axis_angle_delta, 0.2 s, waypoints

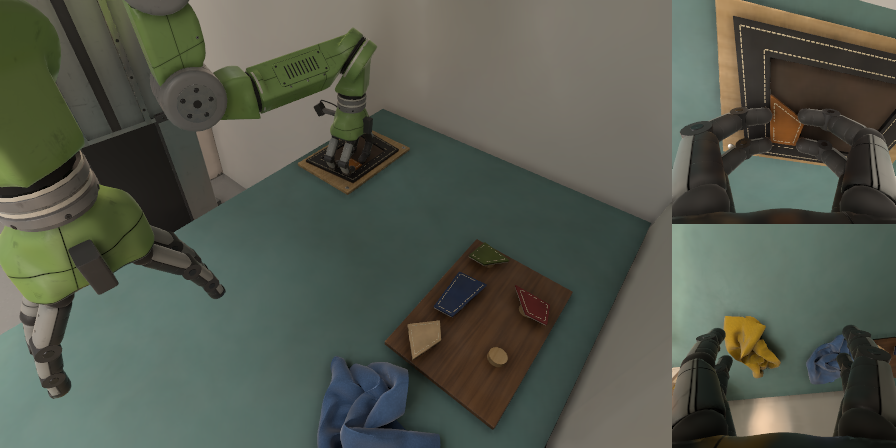R 370 -117 225, 0 0 -100, 0 100 0, 126, tips 18 -74 147, 18 74 147, -18 74 147, -18 -74 147. L 119 401 12, 1 0 -100, -27 96 -1, 25, tips 19 21 130, 18 -20 130, -18 -21 130, -18 22 131. Base. Camera 639 -101 546, -53 47 -71, 66 75 0

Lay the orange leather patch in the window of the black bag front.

right position: 0.0 0.0 0.0
left position: 0.1 -0.1 0.0; rotation: 0.37 -0.41 -0.83 0.1; gripper: 1.0; thumb: 0.0 -0.3 -0.1; index: 0.0 0.6 -0.3; middle: 0.0 0.7 -0.3; ring: 0.0 -0.9 -0.3
base: 0.0 0.0 0.0
